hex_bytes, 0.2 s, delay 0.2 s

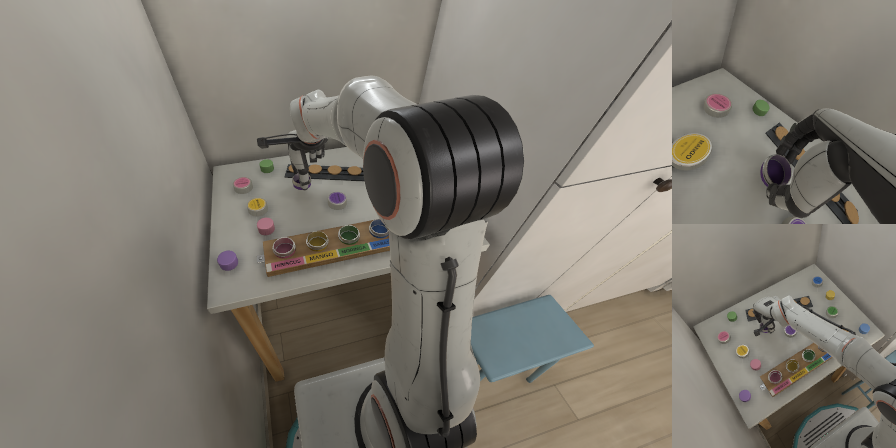R -101 545 680, 0 100 0, -25 0 97, 48, tips 21 32 176, 33 103 178, 9 101 178, -14 60 80, -31 59 72. Camera 622, 0 75 67, 100 0 0

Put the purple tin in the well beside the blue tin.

63267C800800800800C22800800800800800800800800800800800800800800800
